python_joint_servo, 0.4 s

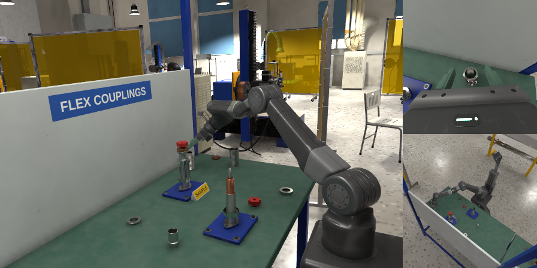R joints 30 64 30 44 56 116, 822 -341 135, 72 25 -64, 33 -94 0, 70. Torso joints 392. Base. Camera 11 912 580, 50 -83 -26, -86 -50 -5
arm.servo_j([0.518, 1.120, 0.532, 0.764, 0.982, 2.016])
arm.gripper.move(0.070)
torso.move(0.392)
base.move(0.000, 0.000, 0.000)

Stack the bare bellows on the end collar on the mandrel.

arm.servo_j([0.505, 1.155, 0.512, 0.765, 0.963, 2.014])
